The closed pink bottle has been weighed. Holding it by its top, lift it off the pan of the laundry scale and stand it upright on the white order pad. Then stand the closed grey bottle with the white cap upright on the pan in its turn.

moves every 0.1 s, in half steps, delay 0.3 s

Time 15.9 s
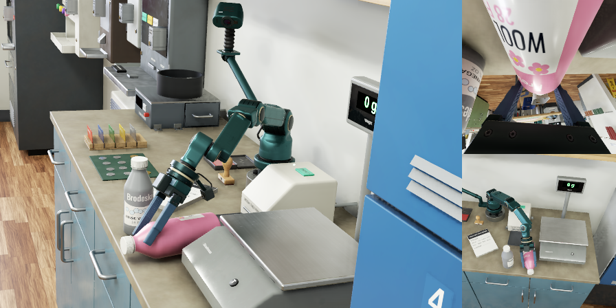C517 R460659586453579461543482411062

R550504524504506493500
R545504522
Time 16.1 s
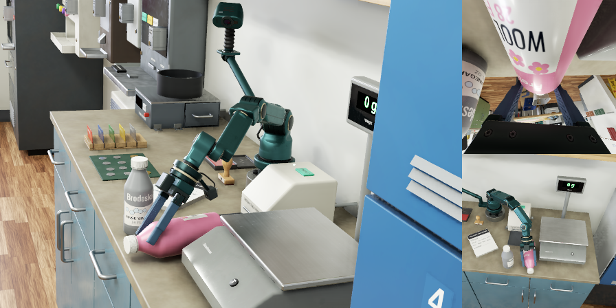C517 R462659587453580462542482411062

R537504517
R527504513
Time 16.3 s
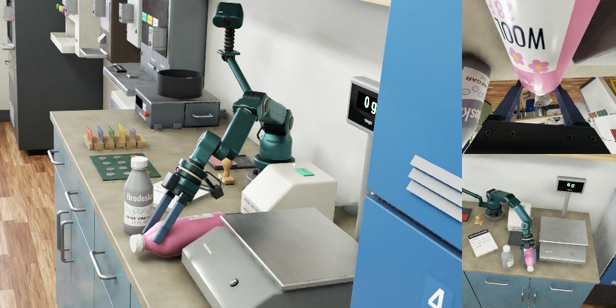C517 R465659589453581464539483410062

hold
hold
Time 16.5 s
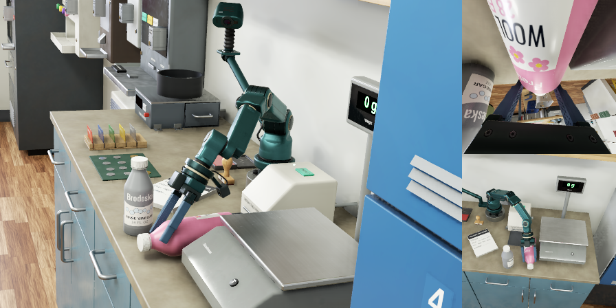C517 R469659591454582465538483409062

hold
hold
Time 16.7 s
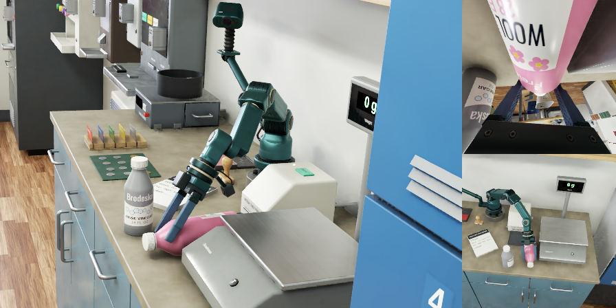C517 R471659592454582465537482409062

hold
R497506497499498499500
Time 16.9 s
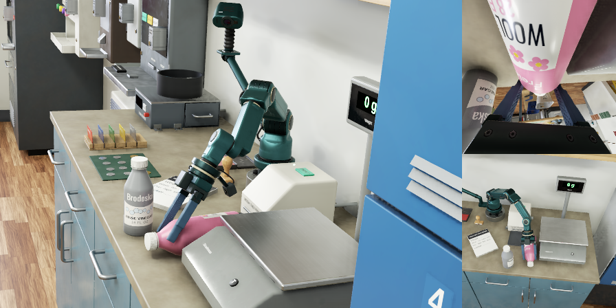C517 R472659592454582465537482409062

R490508493497496497500
R479512485493494496500
R467514476490492493490
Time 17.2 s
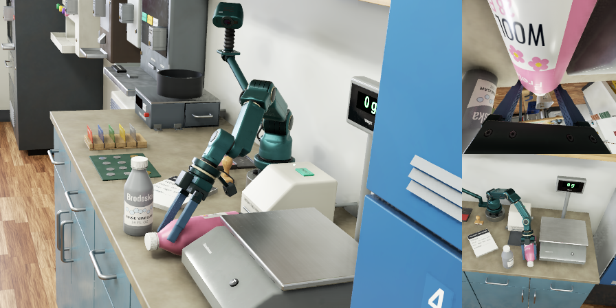C517 R472659592454582466537483409062

R462514471489490492500
R465512473489490492507
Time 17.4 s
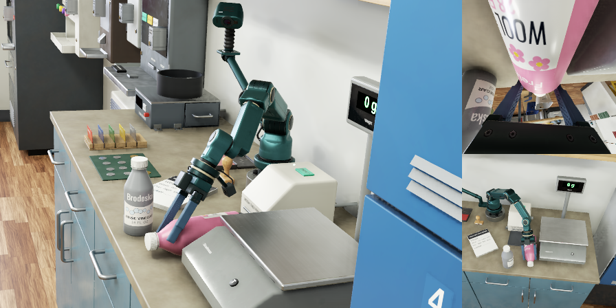C517 R471660592456582464538481410061

R476508482
hold
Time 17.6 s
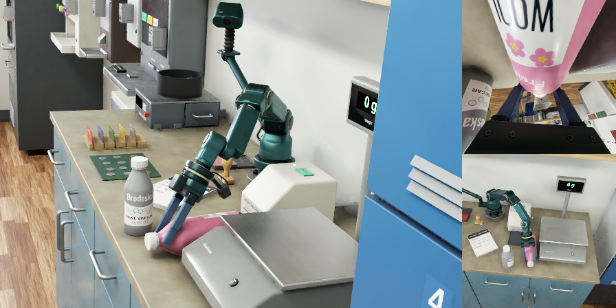C517 R469661590458582461540478411052

hold
hold
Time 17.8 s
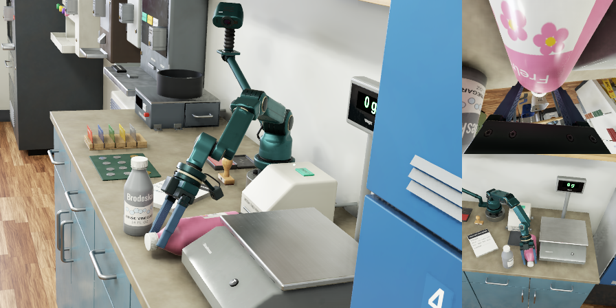C517 R466662588461582458542475413061

hold
hold
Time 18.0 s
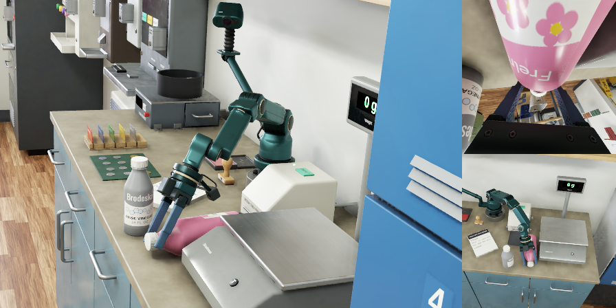C517 R465663587462582457542474413061

R496502496499498499500
R491504492
R487506490496496499500
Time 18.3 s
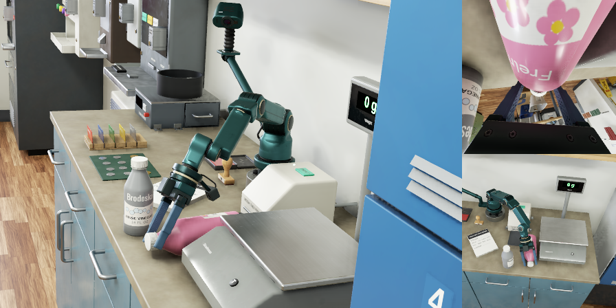C517 R465663587462582457542474413061

R489504492
R491504494
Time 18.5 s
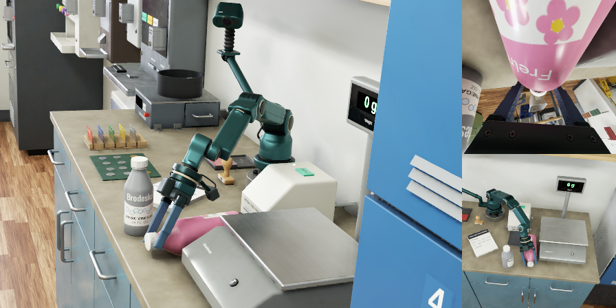C517 R465663587462582456542473414061

hold
R499502499499500499500
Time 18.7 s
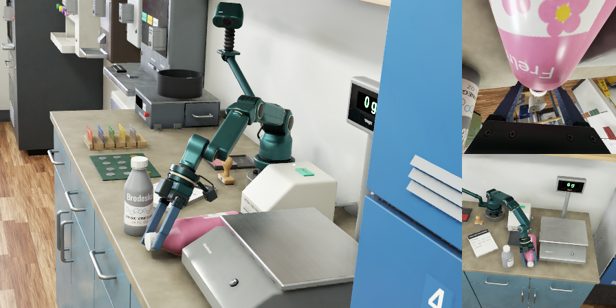C517 R464663586463581455543472414061

R500500500499500499493
R500500500
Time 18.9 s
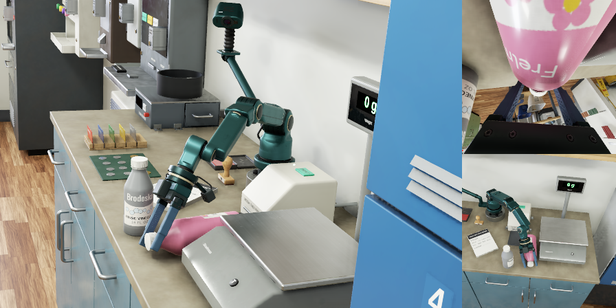C517 R463663585463581454544472415061

R500500500500500500493
hold
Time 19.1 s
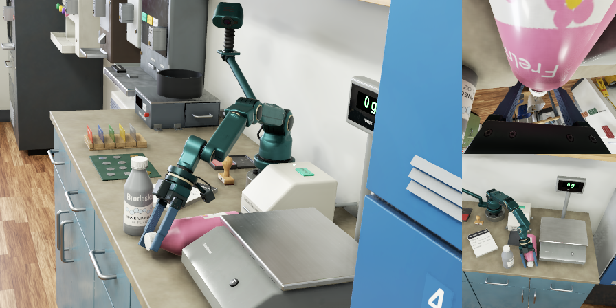C517 R463664585464581454544471415059

R500500500500500500493
hold
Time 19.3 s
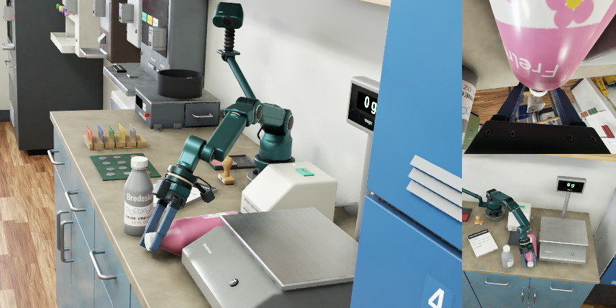C517 R463664585464581454544471415047

R500500500500500500493
hold
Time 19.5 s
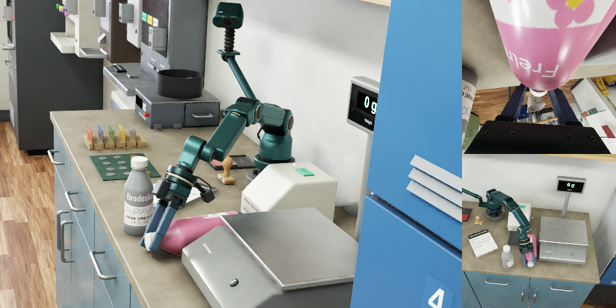C517 R463664585464581454544471415040

R500500500500500500493
hold
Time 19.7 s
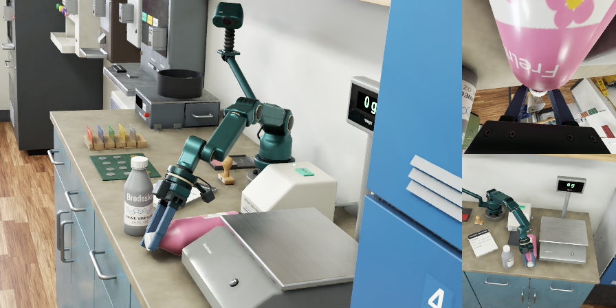C517 R463664585464581454544471415037

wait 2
R501490499499498501500
R501480499496496501500
R504464496492492500500
R506448494489488500500
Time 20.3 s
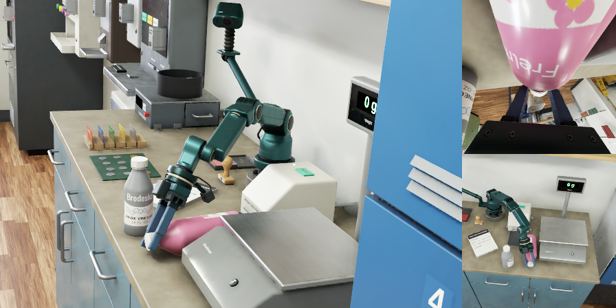C517 R463664585464581454544471415037

R504434490484484501500
R503424486483480503500
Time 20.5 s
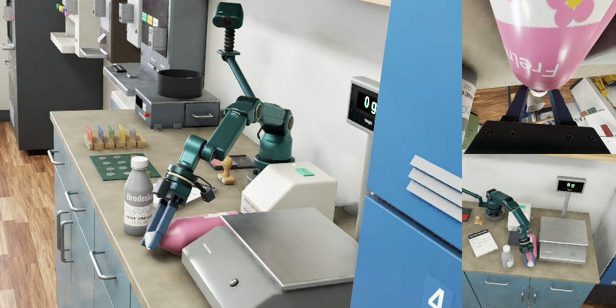C517 R463663585464580453544470416037

R501422484483478503500
R500420483483476503500
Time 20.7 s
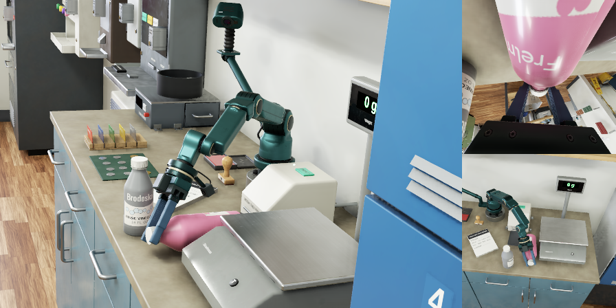C517 R464659585466579449547468418037

R498422482483474506500
R498422482483472506500
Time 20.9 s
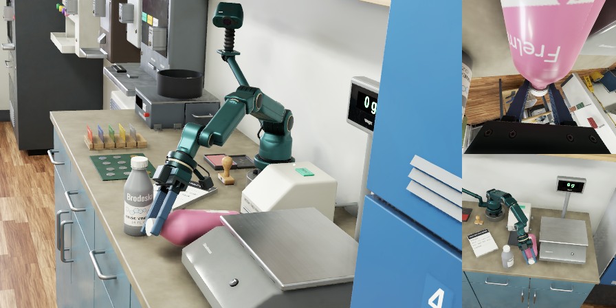C517 R464653584468576444552465422037

R500422483484468507500
R504424484486466509500
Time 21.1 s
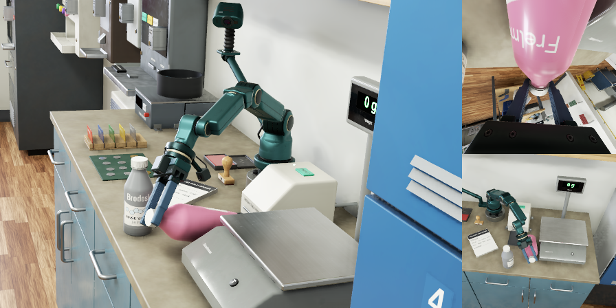C517 R464647582471573439557462427037

R510426490486462511500
R517430494487462513500
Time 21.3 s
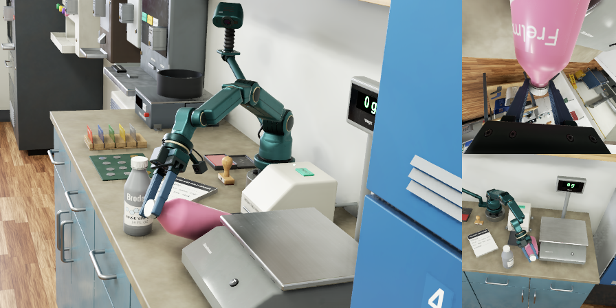C517 R464641581474570433563460433037

R521438501490464516500
R527448507492468514500
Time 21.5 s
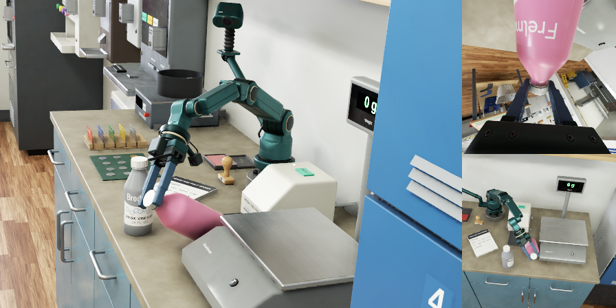C517 R464636580479567429570459441037

R528460514493472516500
R531468517492476514500
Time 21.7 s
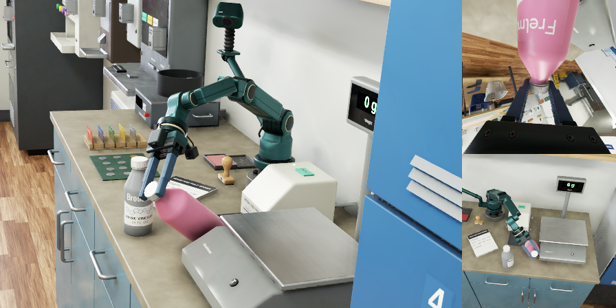C517 R465631579484564425577460450037

R531472520492480514500
R531476522492482514500
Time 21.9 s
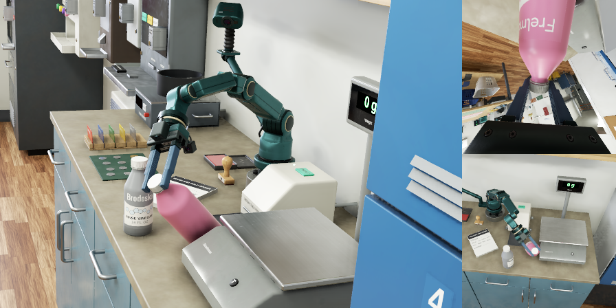C517 R467627580488561422582462458037

R531480522492484514500
R531484522492486514500
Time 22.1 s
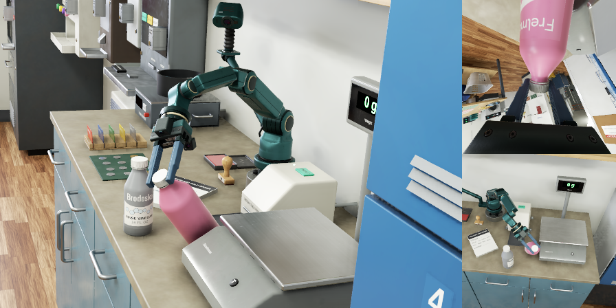C517 R470624581490559420586465464037

R531486522490486513500
R531488522490488513500
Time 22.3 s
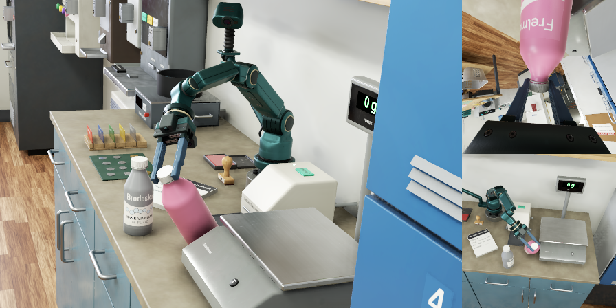C517 R472622583492557418589468469037

R531492522490488513500
R528494522490488513500
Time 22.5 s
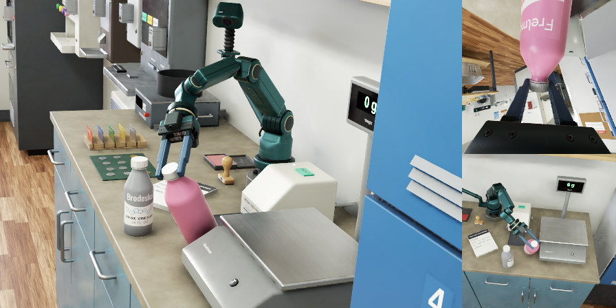C517 R474621584493554416592470473037

R528496522490488513500
R528496522489490514500
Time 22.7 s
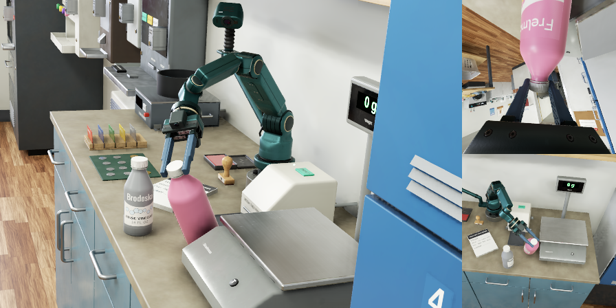C517 R477620586493551414593473477037

R528498522489490514500
R527500521489490514500
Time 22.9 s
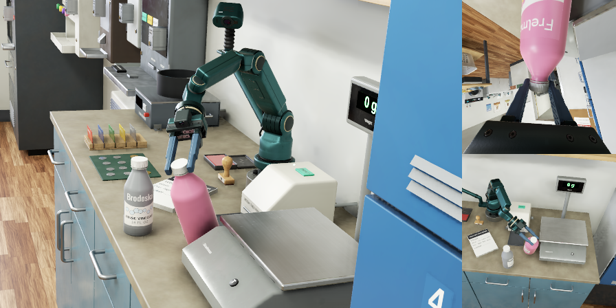C517 R479619588494548412595476480037

R527502521490488513500
R526502522492488514500
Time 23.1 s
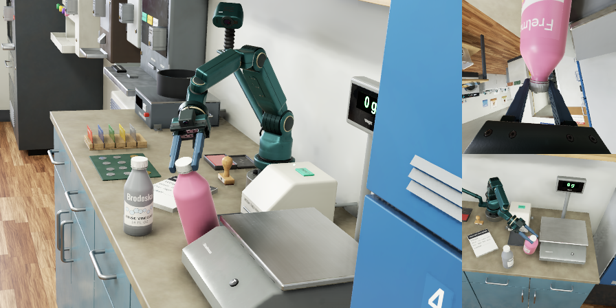C517 R481619589495545411596479483037

R527504524490488516500
R527504524490490516500
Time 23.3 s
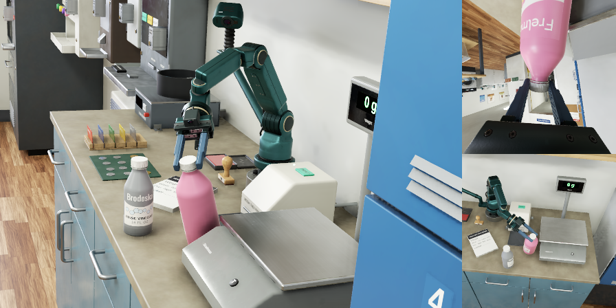C517 R483618591495541409597482486037

R528506525490490516500
R527508524490490516500
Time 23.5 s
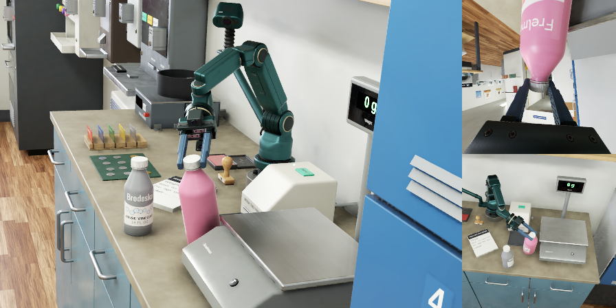C517 R485618592496538408598485490037

R526508522490490516500
R524510521492490514500
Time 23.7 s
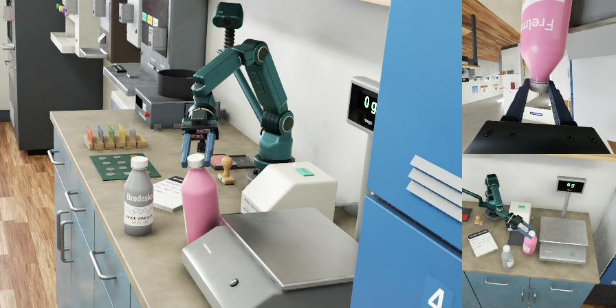C517 R487617594497534406599488493037

R518510518494492511500
R514510514496492510500
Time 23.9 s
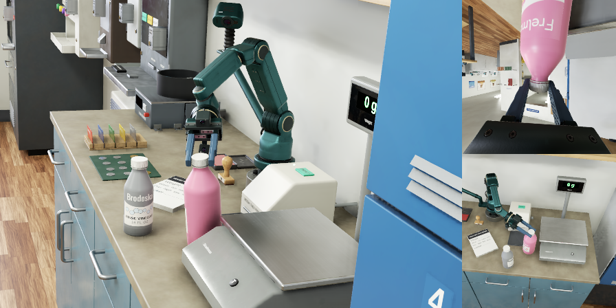C517 R489617596498531405600492495037

R511510511497494509500
R509512508
